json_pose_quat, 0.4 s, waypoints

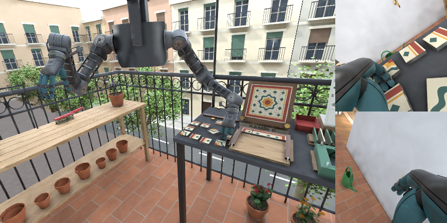R 557 -244 375, 0 0 -100, 100 0 0, 96, tips 15 -12 123, 21 106 124, 4 106 125, -13 107 122. L 309 513 16, 0 0 -100, -90 44 0, 59, tips 15 -10 125, 24 -84 126, 6 -84 125, -10 -41 66. Base. Camera 1209 273 533, -93 -10 -36, -8 99 -6
{"right": {"position": [0.557, -0.244, 0.375], "rotation": [0.000, 0.707, 0.707, 0.000], "gripper": 0.096, "thumb": [0.015, -0.012, 0.123], "index": [0.021, 0.106, 0.124], "middle": [0.004, 0.106, 0.125], "ring": [-0.013, 0.107, 0.122]}, "left": {"position": [0.309, 0.513, 0.016], "rotation": [0.001, -0.530, 0.848, 0.000], "gripper": 0.059, "thumb": [0.015, -0.010, 0.125], "index": [0.024, -0.084, 0.126], "middle": [0.006, -0.084, 0.125], "ring": [-0.010, -0.041, 0.066]}, "base": [0.000, 0.000, 0.000]}

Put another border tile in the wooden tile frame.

{"left": {"position": [0.309, 0.514, 0.014], "rotation": [0.002, -0.530, 0.848, 0.001], "gripper": 0.048, "thumb": [0.016, -0.016, 0.124], "index": [0.023, -0.076, 0.125], "middle": [0.006, -0.075, 0.125], "ring": [-0.010, -0.041, 0.065]}}
